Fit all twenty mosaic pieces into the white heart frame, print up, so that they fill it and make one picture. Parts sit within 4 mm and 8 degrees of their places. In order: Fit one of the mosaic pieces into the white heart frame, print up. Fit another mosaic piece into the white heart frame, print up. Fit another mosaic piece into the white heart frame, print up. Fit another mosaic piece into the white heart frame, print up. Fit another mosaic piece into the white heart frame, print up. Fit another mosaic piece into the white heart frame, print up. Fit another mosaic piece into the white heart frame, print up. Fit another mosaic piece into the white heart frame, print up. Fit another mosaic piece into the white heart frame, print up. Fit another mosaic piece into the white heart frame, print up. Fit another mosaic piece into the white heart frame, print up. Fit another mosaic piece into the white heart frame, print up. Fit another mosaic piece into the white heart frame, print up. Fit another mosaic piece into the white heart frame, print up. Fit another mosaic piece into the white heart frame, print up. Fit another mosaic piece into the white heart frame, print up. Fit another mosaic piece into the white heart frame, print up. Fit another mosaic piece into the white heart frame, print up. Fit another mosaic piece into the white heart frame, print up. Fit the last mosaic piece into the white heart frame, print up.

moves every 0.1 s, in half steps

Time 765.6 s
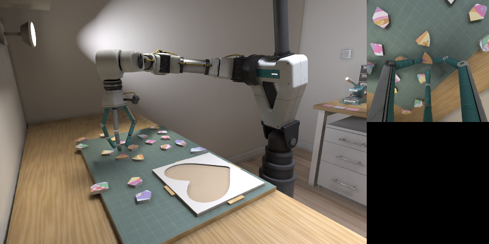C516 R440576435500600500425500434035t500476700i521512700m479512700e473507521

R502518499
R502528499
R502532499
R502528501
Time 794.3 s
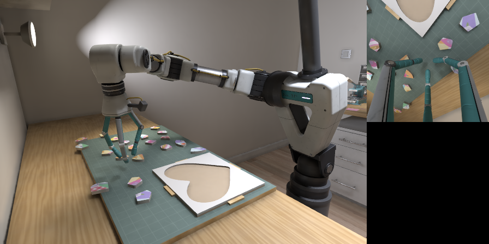C516 R452574410503598519427515434034t500476699i520512699m480511699e487509481

R436524600557498492500e522452421
R443530589550498494500e515480423
R459530565535498496500e508498440
R476524539521498498500e505506457
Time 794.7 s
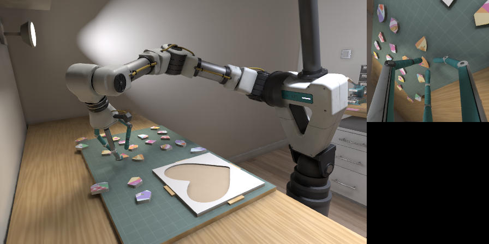C516 R443578426507589545429536440035t500476699i521512699m479512700e490502469

R490512518
hold
R502500501502500501500
hold
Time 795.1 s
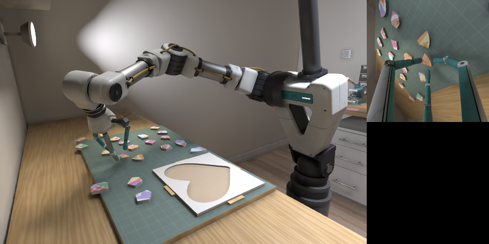C516 R440580430508586551429541442035t500476699i521512699m479512700e490502467

R504498499
hold
hold
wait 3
R502494499
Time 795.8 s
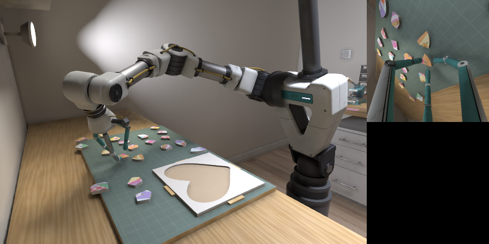C516 R440580430508586551429541442035t500476699i521512699m479512700e490502467

R502492501
R504486501496500501500
R505482506489500503500
R505480512475500505500
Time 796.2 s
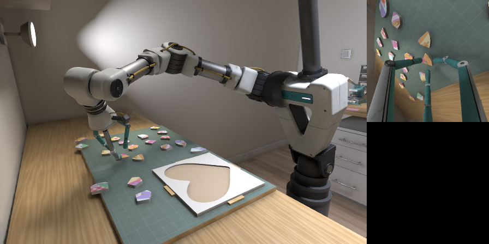C516 R440578430507587549429539441035t500476699i521512699m479512700e490501469

R504480520462502507500
R503484524450502508500
R504488526443504508500e506494650
R505492525446502506500
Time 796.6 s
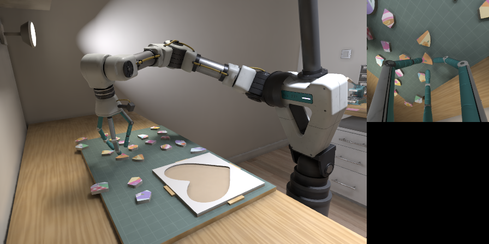C516 R440577433503598520427515434035t500476699i521512700m479512700e491497491

R506494521452502506500
R507494512467502505500
R505494506480502502500
R504496499491500501500
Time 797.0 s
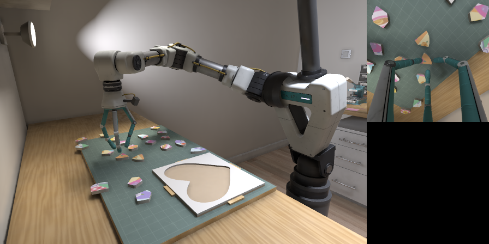C516 R440576434500600501426501433035t500476699i521512700m479512700e493499509

hold
hold
R502498501
hold
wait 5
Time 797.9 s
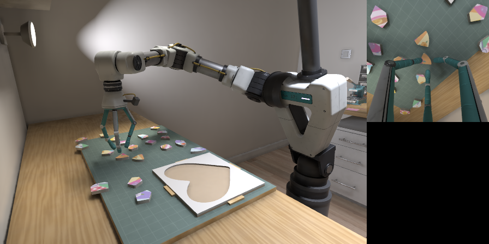C516 R440577434500600500426500433035t500476699i521512700m479512700e493500510

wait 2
R503506503
R504516507
R504526507
R503530503
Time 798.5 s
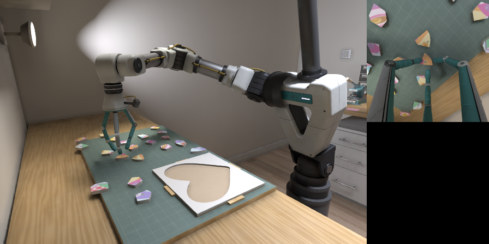C516 R440579435500600500426500433035t500476699i521512700m479512700e493501511

R502524499500500500500
R502518499
hold
R504504499
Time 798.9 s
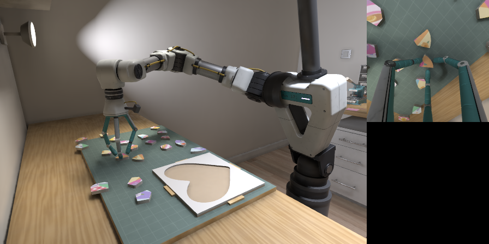C516 R440583435500600500426500433035t500476699i521512700m479512700e493503511

hold
hold
hold
Rt500504500i496498500m505498500
hold
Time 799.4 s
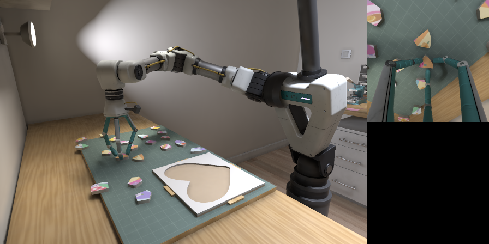C516 R441584435500600500426500433030t500478699i519511700m482511700e493503511

Rt500504500i496498500m505497500
Rt500504500i496497500m504497500
Rt500504500i496497500m504497500
Rt500504500i496498500m505497500
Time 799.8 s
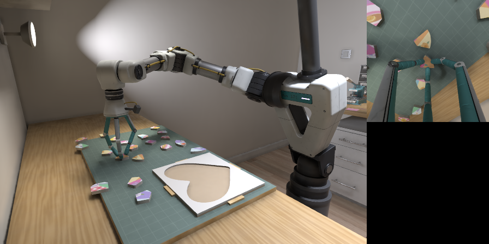C516 R441584435500600500426500433020t500483699i514508699m487507700e493503511

Rt500504500i496498500m505497500
Rt500501500i499500500m502499499
Rt500504499i493496498m506496498
Rt500507497i489494495m511494495
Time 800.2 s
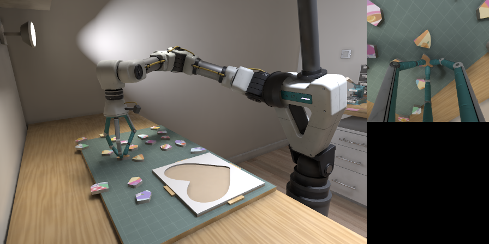C516 R441584435500600500426500433007t500488699i508505698m493504698e493503511

Rt500507498i491495497m509495497
Rt500498502i502502502m498502502
Rt500499502i500501502m500501502
Rt500502501m502500501
Rt500504500i497498500m503498500
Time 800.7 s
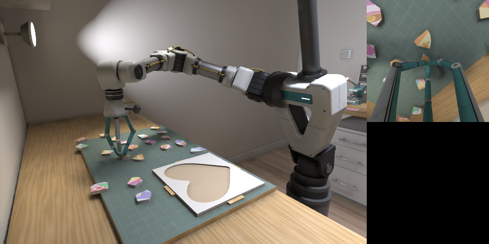C516 R441584435500600500426500433002t500491699i507504699m495503699e493503511

Rt500504500i497498500
Rt500505500i496498500m502499500
Rt500505500i496498500
Rt500505498i494497497m507496497
Rt500509496i488493495m513492495
Rt500509496i488493495
Ri488493495m513492495
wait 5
Ri489494495m512493495
Rt500501498i496498497m504498497
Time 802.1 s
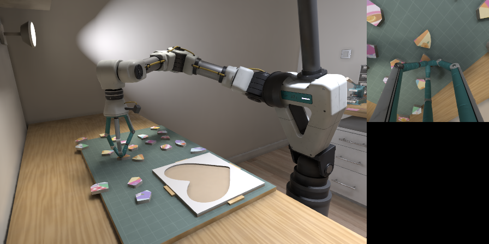C516 R441583435500600500426500433000t500495699i505502700m496503700e493503511

Rt500487499i510506499m490506499
Rt500480500i517510500m481511500
Rt500483501i516510501
hold
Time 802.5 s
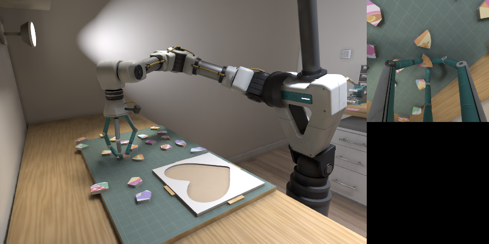C516 R441584435500600500426500433035t500476699i520511699m480512700e493503511

hold
hold
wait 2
R502490501
R502484501
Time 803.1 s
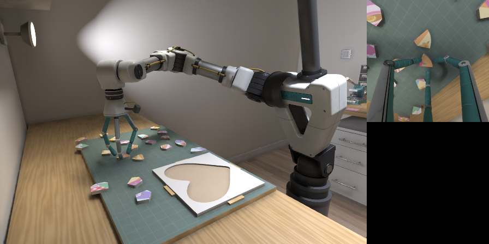C516 R441583435500600500426500433040t500474699i523513699m477514700e493503511

R502474501498500499500
R504470501494498500500t500502500i498499500m502499500e506490508
R505470504487494500500t500503500i495497499m505497499e509500526
R506474508483492501500t500501500i499499500m501499500e510504541
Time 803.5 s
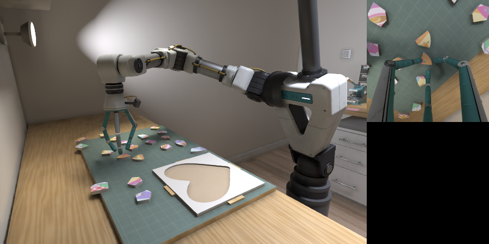C516 R441578435500600495427497431033t500476699i520511699m480512699e494501513

R507484511479492502500
R506490508479492502500
R506494506485492502500
R505498504491494501500
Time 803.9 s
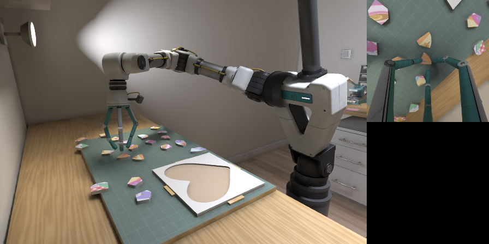C516 R441577436499599484431488429036t500476699i521512699m479512700e496504522

hold
hold
hold
hold
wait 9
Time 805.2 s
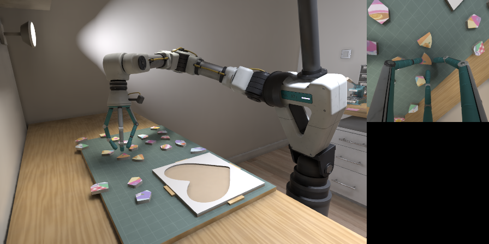C516 R441577436499599483431487428036t500476699i521512699m479512700e497504523

R502500492517506499500
R504506487534512498500
R505518485532512497500
R505526491519506500500
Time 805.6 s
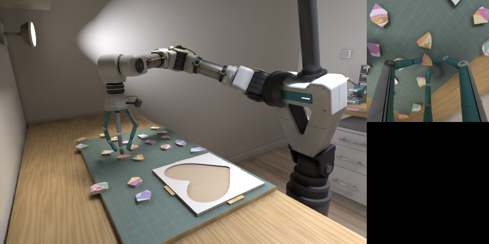C516 R442580435500600499427499431036t500476699i521512699m479512700e494502514

R502524501
R501518502
R502512501
Rt500502500i498499500m503498500
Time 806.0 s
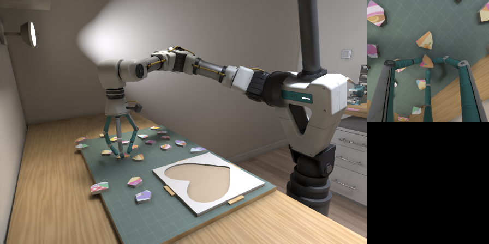C516 R442583436500600500427500431036t500476699i521512699m479512700e493503512

Rt500504500i496498500m504497500
Rt500504500m505497500
Rt500504500i496498500m505498500
Rt500504500i496498500m505498500
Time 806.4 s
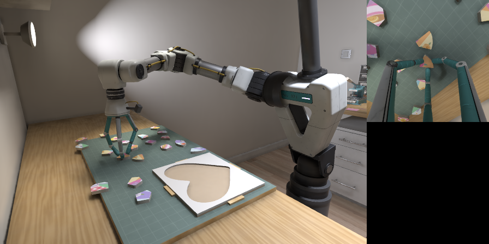C516 R442583436500600500427500431024t500481699i516509699m485509700e493503513

Rt500504500i496498500m505497500
Rt500504500i496498500m504497500
Rt500504500i496498500m504497500
Rt500504500i496498500m505497500
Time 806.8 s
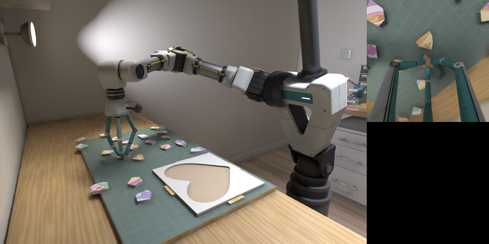C516 R442583436500600500427500431013t500486699i512507699m490506700e493503513

Rt500504500i496498500m505497500
Rt500504500i496498500m505497500
Rt500504500i496498500m504498500
Rt500504500i496498500
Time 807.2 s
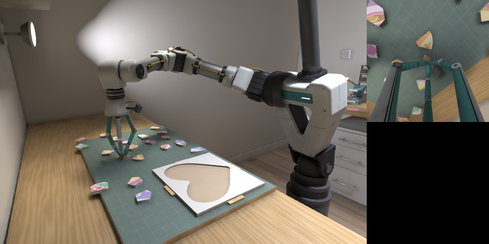C516 R442583436500600500427500431001t500492699i507504700m496502700e493503513

Rt500504500i496497500
Rt500505500i496497500
Rt500501500i498498499m504498499
Rt500505498i493496497m508495497
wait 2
Rt500503499i495498498m505497497
Rt500494500i504503499m495502499
Rt500484500i513508499m485508499
Rt500482500i516510500m482510500
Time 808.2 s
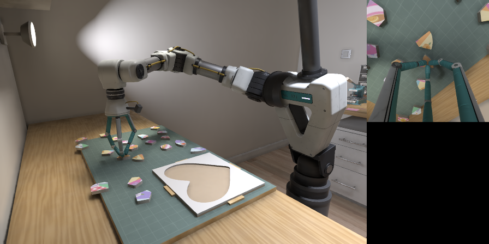C516 R442583436500600500427500431012t500486700i511506699m490505699e493503513

Rt500488500
hold
hold
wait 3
R502490499
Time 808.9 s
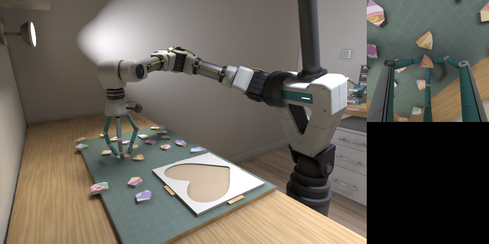C516 R442583436500600500427500431039t500474700i522513699m477513700e493503513

R502482499
R504472499
R504466499501502502500t500501500i500499500m501500500e504484495
R507466498503502505500t500505499i494496499m507497499
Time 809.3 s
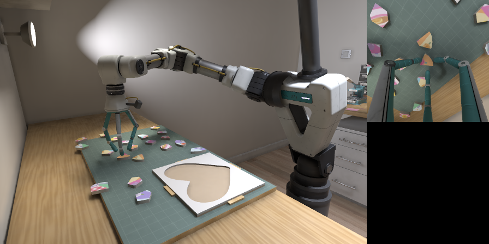C516 R442579436499600500427500432038t500475700i522513699m478513700e494501513

R507470496504502507500t500502500i499499500m502499500
R507482496504502507500
R507492496504502507500
R507496498502502507500
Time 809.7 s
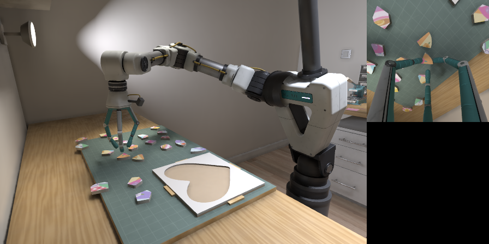C516 R442576435495600502426498433034t500476700i521512699m480512700e495499512

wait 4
R502496499
hold
hold
hold
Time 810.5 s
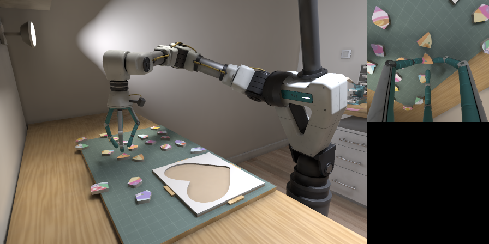C516 R442576435494600502426497433035t500476700i521512699m480512700e495499513

R498506501498496493500
R495516503496494486500
R495526503
R498530501498498493500
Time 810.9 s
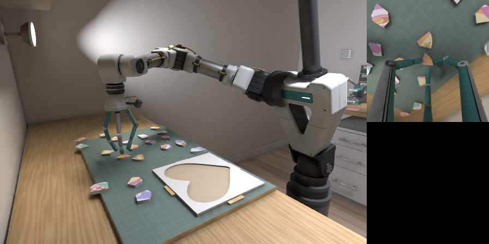C516 R442580436500600500428500431035t500476700i521512699m480512700e494501512

R502526501
R502518499
R502510499
R502504499
